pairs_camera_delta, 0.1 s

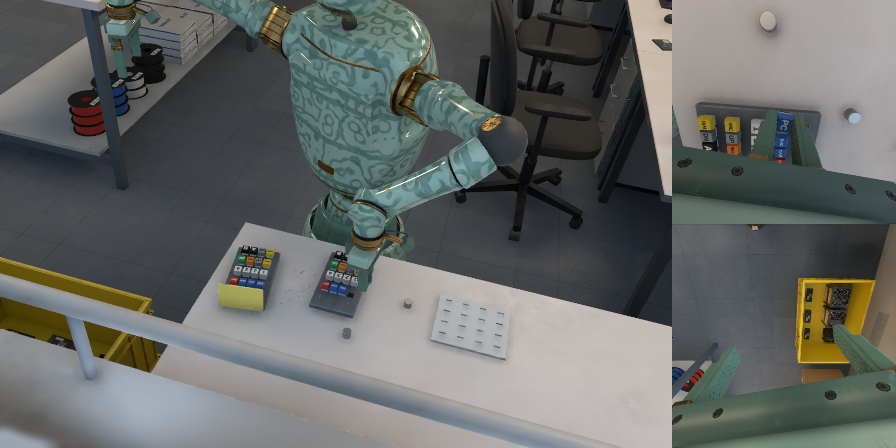R -525 -413 1608, -7 76 65, -5 65 -76, 110. L 65 130 1413, -2 77 64, -41 58 -70, 17. Base. Camera 1817, 7 -76 -65

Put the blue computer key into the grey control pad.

R: position x=+0 y=+0 z=+0 rotation rx=-0.1 ry=+0.1 rz=-0.1 | L: position x=-25 y=-4 z=+5 rotation rx=+0.7 ry=-5.6 rz=-4.2 grip=-17 | base forward=+0 left=+0 turn_left=+0.0
